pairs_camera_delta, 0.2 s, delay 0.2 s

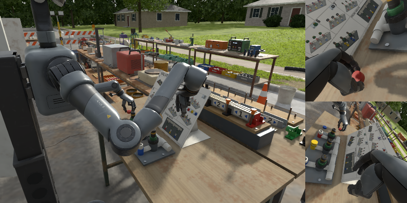R 136 46 886, 0 92 39, -12 -39 91, 37, tips 16 20 123, 26 74 124, 6 74 125, -13 40 66. L -177 70 1420, 1 92 39, -99 -3 12, 27, tips 17 -23 124, 25 -67 125, 6 -67 125, -13 -40 61. Base. Camera 665, 0 -92 -39

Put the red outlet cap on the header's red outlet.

R: position x=-1 y=+0 z=-1 rotation rx=+0.0 ry=+0.0 rz=+0.0 grip=+1 thumb thumb_x=-1 thumb_y=+0 thumb_z=+0 index index_x=+0 index_y=+0 index_z=+1 middle middle_x=+0 middle_y=+0 middle_z=+0 ring ring_x=+0 ring_y=+0 ring_z=+0 | L: position x=-38 y=+8 z=-88 rotation rx=+0.3 ry=+6.8 rz=+3.2 grip=-15 thumb thumb_x=+1 thumb_y=-16 thumb_z=-4 index index_x=-1 index_y=+7 index_z=-2 middle middle_x=+0 middle_y=+9 middle_z=-3 ring ring_x=+0 ring_y=-1 ring_z=-4 | base forward=+0 left=+0 turn_left=+0.0
